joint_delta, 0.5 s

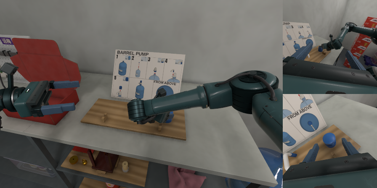R joints 90 15 -112 92 -134 101 127, 555 -150 942, 56 -59 -58, -72 -69 1, 76. L joints 28 26 6 104 -73 84 -47, 465 165 1121, 17 -98 -7, -99 -17 -1, 110. Torso joints 406. Base. Camera 117 -8 1352, 82 -8 -57, -10 -100 0

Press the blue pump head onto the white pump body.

R466509474431457430487500 B500500500
